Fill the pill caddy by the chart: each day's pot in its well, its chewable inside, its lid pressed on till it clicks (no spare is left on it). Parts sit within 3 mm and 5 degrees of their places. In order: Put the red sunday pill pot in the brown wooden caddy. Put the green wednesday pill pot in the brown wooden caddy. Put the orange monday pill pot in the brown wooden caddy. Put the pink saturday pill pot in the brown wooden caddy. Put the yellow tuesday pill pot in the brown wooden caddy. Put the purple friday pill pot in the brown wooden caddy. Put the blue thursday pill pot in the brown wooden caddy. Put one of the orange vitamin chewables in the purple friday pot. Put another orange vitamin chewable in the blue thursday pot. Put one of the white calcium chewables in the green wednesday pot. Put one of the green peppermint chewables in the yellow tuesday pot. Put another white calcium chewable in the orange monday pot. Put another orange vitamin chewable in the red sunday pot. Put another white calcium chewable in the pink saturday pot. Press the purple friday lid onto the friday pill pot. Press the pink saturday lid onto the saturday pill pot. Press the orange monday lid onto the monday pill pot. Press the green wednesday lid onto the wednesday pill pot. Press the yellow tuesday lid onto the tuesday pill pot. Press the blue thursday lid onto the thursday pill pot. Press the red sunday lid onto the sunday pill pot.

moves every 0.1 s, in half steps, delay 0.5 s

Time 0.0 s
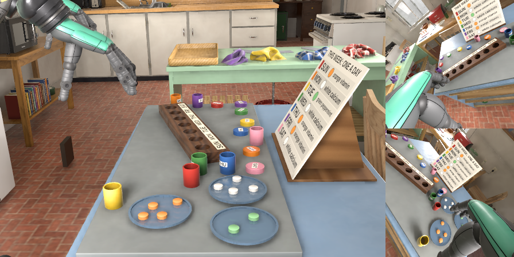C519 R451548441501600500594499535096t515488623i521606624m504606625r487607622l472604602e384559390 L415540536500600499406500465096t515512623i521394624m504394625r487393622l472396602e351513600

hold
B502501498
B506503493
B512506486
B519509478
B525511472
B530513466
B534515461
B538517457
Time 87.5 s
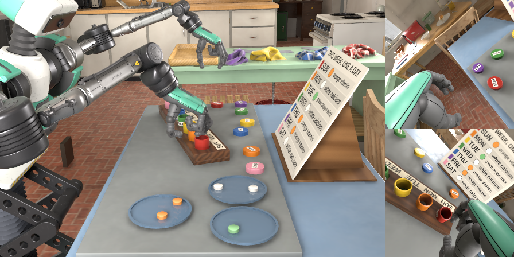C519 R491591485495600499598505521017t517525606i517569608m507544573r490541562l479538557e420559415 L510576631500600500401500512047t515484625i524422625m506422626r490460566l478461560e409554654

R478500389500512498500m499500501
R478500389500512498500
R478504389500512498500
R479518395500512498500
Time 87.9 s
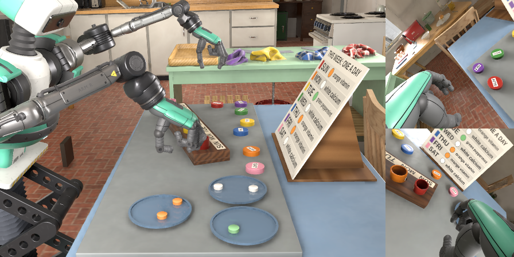C519 R486591462497600500599503512016t517525606i517569608m507544574r490541565l479538558e402560406 L510576631500600500401500512047t515484625i524422625m506422626r490460566l478461560e409553654

R482532407500512496500
R487542441500510498500
R494544476500506498500
R498528496500504500500
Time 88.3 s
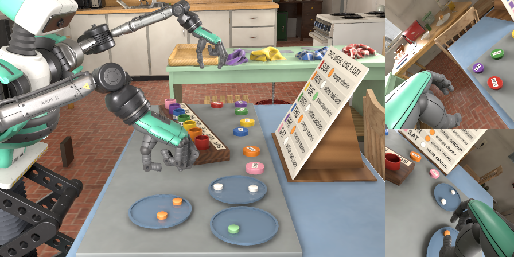C519 R481591439499600500600501504016t517525606i517569608m506544574r490541566l478539559e384561402 L510576631500600500401500512047t515484625i524422625m506422626r490460566l478461560e409553654

R500510500
hold
hold
R500520500t500503500i500497500e498506498
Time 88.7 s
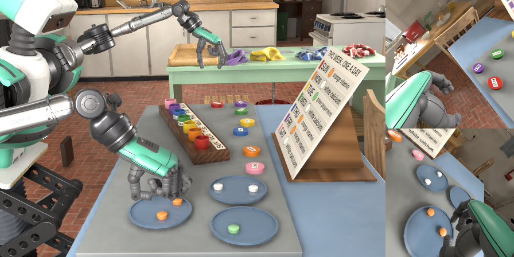C519 R478598423500600501600500496016t517525606i517569608m506544574r490541566l478539559e373561402 L510576631500600500401500512047t515484625i524422625m506422626r490460566l478461560e409553654

R500536500t501505500i501494500e498508500
R500532500498500498500
R500516500i501494499
Rt500502500i500495500
Ri500495500
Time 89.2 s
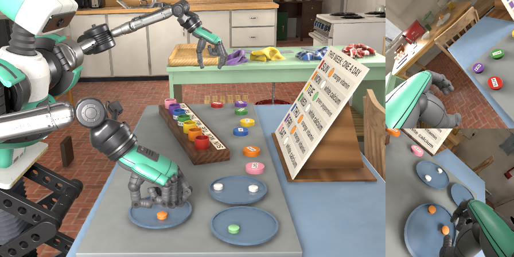C519 R478601423500600501600500495016t517525606i517569608m506544574r490541566l478539559e372561403 L510576631500600500401500512047t515484625i524422625m506422626r490460566l478461560e409553654

Rt500498500i500499500
Rt500500499i500498499m500500498r500500499l501501499
Rt500502498m501500497r500500497l501501497
R498498500t500504499i500497499
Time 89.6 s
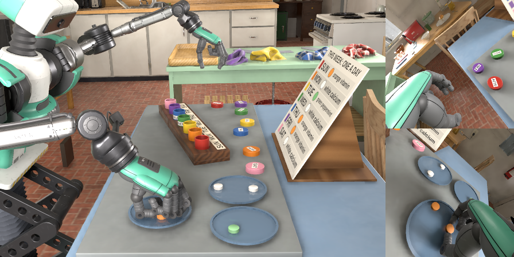C519 R478606422501600500600499495009t518530606i518563608m506544574r490541566l478539559e371562403 L510576631500600500401500512047t515484625i524422625m506422626r490460566l478461560e409554654

R501462506500500502500m500500497r500500497
R505426516500500504500i500496499m500500497r500500497l500500498
R514420547i501495499m500500497l500500498
R523442578500500504500t500503499m500500497r500500497l500500498
R529468600i501495498m500500497r500500497l500501498
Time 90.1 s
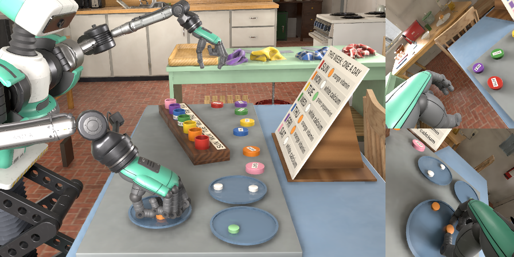C519 R478606423501600500600499495008t518530606i518561607m506544573r490541565l479539558e372562403 L510576631500600500401500512047t515484625i524422625m506422626r490460566l478461560e409554654

R531484606500500504500
R529496608500500504500m500501498r499501498e589492512
R530500610500500504500
R530498610
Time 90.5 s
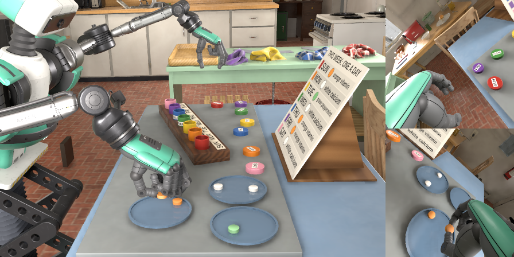C519 R479595427500600500600500495006t518531606i518561608m507544569r490541561l479540555e376561402 L510576631500600500401500512047t515484625i524422625m506422626r490460566l478461560e409554654

R529500608500500502500
R531500608500500502500
R531500608500500504500e593490550
R529502606e587488557
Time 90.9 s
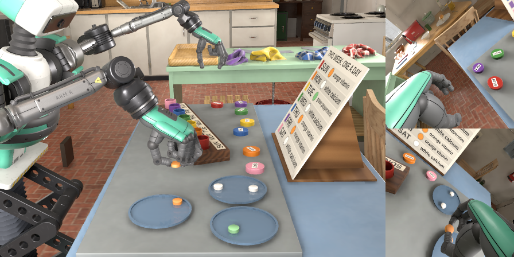C519 R486591448497600500600503495006t518531607i518561608m506544566r490541558l479541553e393561404 L510576631500600500401500512047t515484625i524422625m506422626r490460566l478461560e409554654

R527502598500500502500e577490560
R519508577e559496551
R512510551e535500533
R506510524
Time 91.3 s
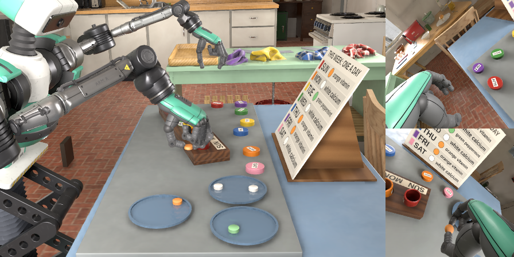C519 R492591471495600500600505495006t518531607i518561608m506545565r490541558l478541553e413560411 L510576631500600500401500512047t515484625i524422625m506422626r490460566l478461560e409553654

hold
R500500500
hold
R500500500500500502500t500502499i500496498m500500499r500501499l500500499
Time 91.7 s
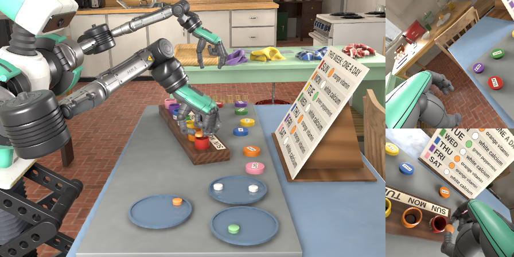C519 R498592491492600500600508495006t518531607i518561608m506545565r490541558l478541553e429558422 L510576631500600500401500512047t515484625i524422625m506422626r490460566l478461560e409553654

Rt500501499i500499499m500500499r500501500l500500499
R502502498502498502500t500499500i500501500m500500501r500499500l500500501
Rt500498500i500501500m500500501r500499500l500500501
R500502500500500500500t500497500i500502500
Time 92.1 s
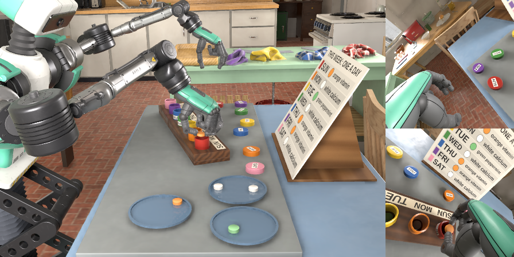C519 R499593494493600500600507495006t518531607i518561608m506545565r490541558l478541553e431558424 L510576631500600500401500512047t515484625i524422625m506422626r490460566l478461560e409553654

R498500500t500497500i500502500
R502498496500498500500t499495500i499506500m500500501r500500501l501500501
R517492466500490498500m500499505r500500503l501499503
R535486435502480496500i499504499m500500506
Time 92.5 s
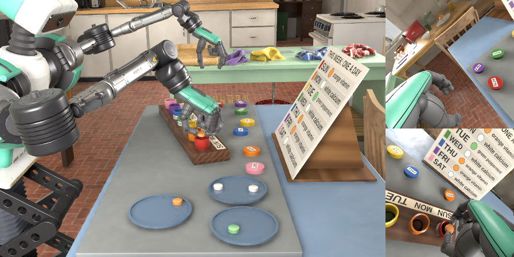C519 R499593494492600501600508495007t518531607i518562608m506545565r490542558l478541552e431558424 L510576631500600500401500512047t515484625i524422625m506422626r490460566l478461560e409553654

R545488412502474496500m500500506l501499503
R548494404502474496500t500501500m500500504r500500502l501499503
R550500403501474494500r500500502
R552500403501472494500r500500502l500500502e476504482
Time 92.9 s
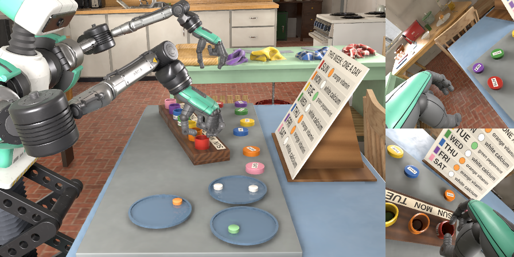C519 R499593494492600501600508496013t518527607i518565608m506545566r490541558l478541553e431558424 L510576631500600500401500512047t515484625i524422625m506422626r490460566l478461560e409553654

R552502403501472494500m500500501r500500502e485502489
R550504403501474494500r500500502l500500501
R546520408501474494500r500500502
R541532420499474494500r500500502
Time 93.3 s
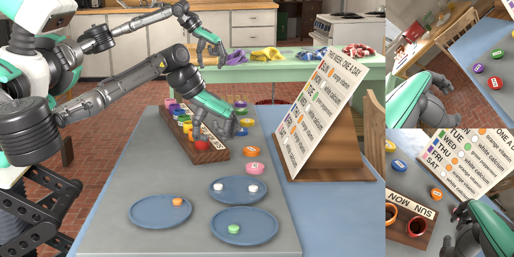C519 R507592477494600500599506512017t517525607i517568608m506544573r490541561l479539557e425560418 L510576631500600500401500512047t515484625i524422625m506422626r490460566l478461560e409553654

R526542450500480496500
R508542481500486496500
R500528496
hold
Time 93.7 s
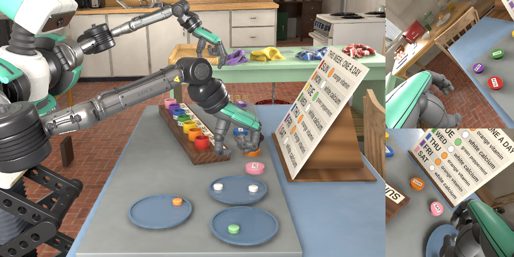C519 R518592457497600501595502531016t517525607i517569608m506544574r490541564l479539559e421561416 L510576631500600500401500512047t515484625i524422625m506422626r490460566l478461560e408553654

hold
hold
R498518502t500503500i500497500
R498532502500498500500t501505499i501495500
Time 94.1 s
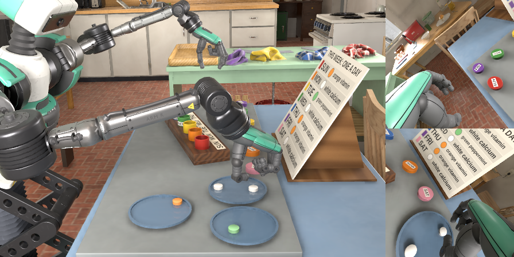C519 R524600446500600501589500545016t517526607i517569608m506544574r490541566l479539559e423565417 L510576631500600500401500512047t515484625i524422625m506422626r490460566l478461560e409553654

R498530500
R500514500500500500500i501495500
Rt500501500i500495500
Rt500501500
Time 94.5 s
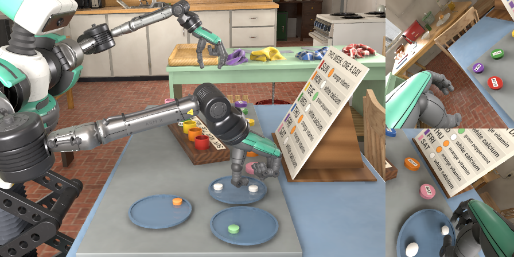C519 R524601446501600501589499546016t517526607i517569608m506544574r490541566l479539559e422566416 L510576631500600500401500512047t515484625i524422625m506422626r490460566l478461560e409553654

Rt500498500i499500500
Rt500501499i500499499m500500498r500500498l500501499
Rt500502499i500498499m500500497r500500497l501500497
R500500498t500504499i500497499m500500497
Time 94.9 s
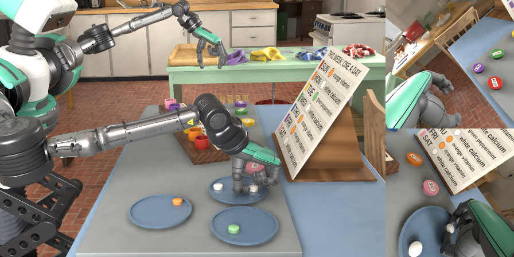C519 R524606446501600501589499546008t518530606i518563607m506544574r490541566l479539559e422567416 L510576631500600500401500512047t515484625i524422625m506422626r490460566l478461560e409553654

R500480498498498502500m500500497r500500497l501501497
R498454504498496502500i500496499m500500497r500500497l501500498
R491430531500492502500i501496499m500500497l500500498e510472505
R479426558498492502500t501503499i501495499m500500497r500500497l500500498e506470503
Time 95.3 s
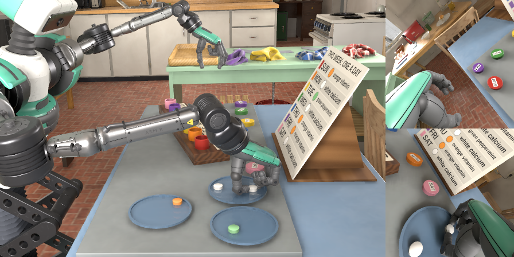C519 R524606446501600501589499546008t518530606i518561607m507544573r490541565l478539559e422568416 L510576631500600500401500512047t515484625i524422625m506422626r490460566l478461560e409553654

R469446585498490502500t500503499m500500497e504478504
R464470599498490502500
R461490606498490502500m500501497r500501498l500501499
R461496608500490502500
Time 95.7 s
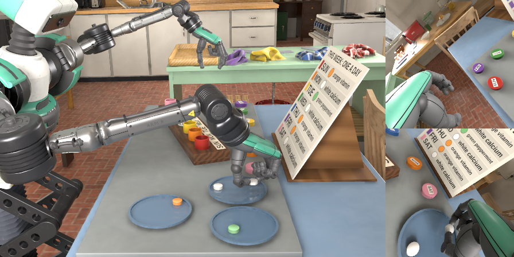C519 R524600447500600500588500548006t518532606i518561608m507544569r490541561l479540555e423566417 L510576631500600500401500512047t515484625i524422625m506422626r490460566l478461560e409553654

R461498608500492502500
R461498610500492502500e524494520
R461500610500490502500e526490524
R461500608500490502500
